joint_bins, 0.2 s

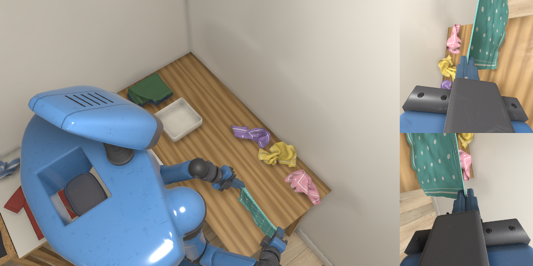R joints 63 -3 137 63 -112 -125, 372 -381 1080, 75 35 -56, 60 -2 80, 6. L joints -56 4 133 -12 -90 -53, 380 -146 1082, 58 -49 -66, -74 3 -67, 2. Torso joints 713. Base. Camera -26 -515 2378, 28 44 -85, 80 -60 -5

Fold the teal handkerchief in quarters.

128 128 128 128 128 128 1 128 128 128 128 128 128 1 128 128 128 128
